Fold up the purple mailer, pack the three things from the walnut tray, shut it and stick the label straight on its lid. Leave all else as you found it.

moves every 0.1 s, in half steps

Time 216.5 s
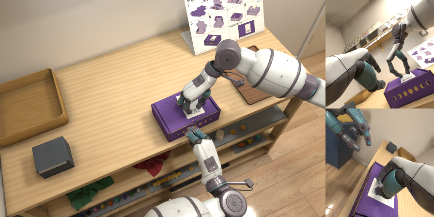C557 R522725393499600501407500464020t521538653i530578655m506578654e646691367 L514709353464554576525584452018t521469653i523415655m509446593e440672250

R500534500 L467488461t500508500i499492500e474460451
R499534502 L488500486496500499500e492486481
R500524503
L500504503
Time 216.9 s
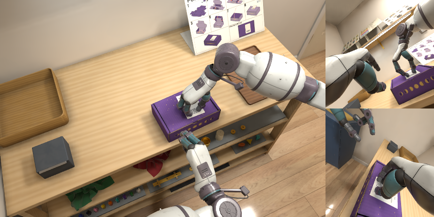C557 R522729393500600501407500464019t522539653i530578655m506578654e646692366 L510707348465557574525582449030t521477653i522407655m509446593e437667244

hold
R500518500t499498501
R500508500
R500496500m499500500
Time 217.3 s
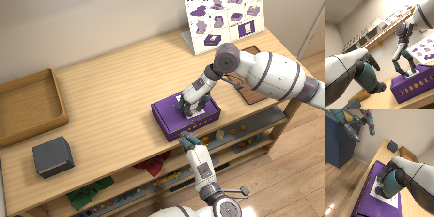C557 R522729393501600500407501464019t522539653i530578655m506578654e646692366 L510708348464557574525582448030t521477653i522407655m509446593e437667243

R500484500t499498501
R503468502499502502500t499497500i500502500m500502500
R521444508499518502500t500497500i500503500m500503500
R542428514500534500500t500500499i500501500m500501500
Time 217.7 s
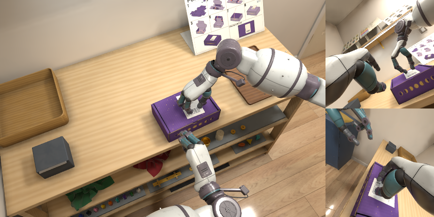C557 R523722394500600500405500468023t521536653i530579655m506580654e648690367 L510707348464557574525582448030t521477653i522407655m509446593e437667243

R567430520500540500500t501497500i500503500m500503500
R584444525499542502500t501499500i500501500m500501500
R591458528497542500500t500495500i500505500m500505500
R591460528498542499500t500499500i500501500m500501500
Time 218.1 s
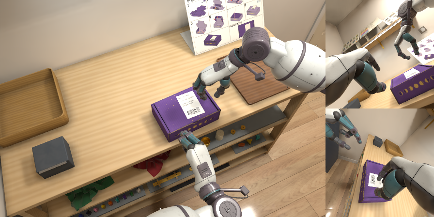C557 R539709399500600500400500498028t521534653i530582655m506582654e665688367 L510707348465557574525582448030t521477653i522407655m509446593e437667243

R590458530498542499500t500496500i500504500m500504500
R585462526500540500500t500495500i500505500m500505500
R555478516500526500500
R521492505t500496500
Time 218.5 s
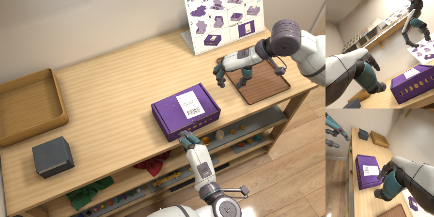C557 R555702404499600501403499523037t521530653i530587655m506587654e680685364 L510707348465557574525582448030t521477653i522407655m509446593e437667243

hold
Ri500501500
hold
hold
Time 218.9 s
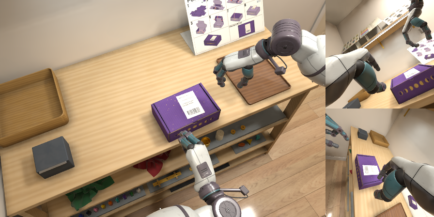C557 R555701404500600500403500525041t521527653i530589655m506589654e680685364 L510708348465558574525582448030t521477653i522407655m509446593e437667243

L504498498
R501502498 L504498495
hold
hold
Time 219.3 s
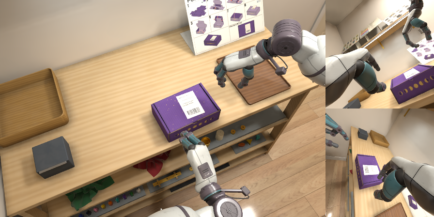C557 R556701404500600500403500525042t521527653i530589655m506589654e680685364 L510707348464558574525582448030t521477653i522407655m509446593e437667243

hold
hold
hold
L500500500
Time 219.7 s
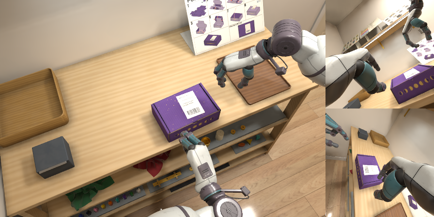C557 R556701404500600500403500525042t521527653i530589655m506589654e680685364 L510707348464557574525582448030t521477653i522407655m509446593e437667243

hold
hold
hold
hold
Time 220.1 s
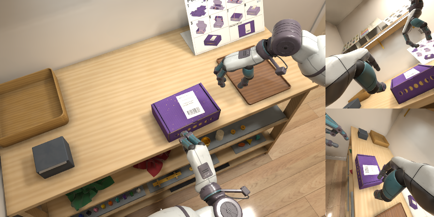C557 R556701404500600500403500525042t521527653i530589655m506589654e680685364 L510707348464557574525582448030t521477653i522407655m509446593e437667243

done
